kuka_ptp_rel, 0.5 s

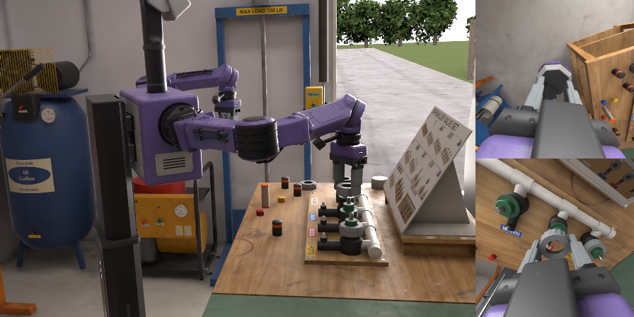R joints 104 80 79 106 -49 -114 54, 459 -409 134, -1 1 -100, 15 -99 -1, 57. L joints 133 79 60 126 -37 -118 116, 389 309 187, 0 0 -100, 50 -87 0, 41. Torso joints 752. Base. Camera -308 -1578 553, 35 91 -23, 93 -37 -4

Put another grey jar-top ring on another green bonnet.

R: PTP_REL {A1 -1.57, A2 0.63, A3 -1.49, A4 0.02, A5 -3.51, A6 4.34, A7 -3.10}
R: GRIP(47.0)
L: PTP_REL {A1 0.05, A2 -0.04, A3 0.02, A4 0.10, A5 0.05, A6 -0.02, A7 0.14}
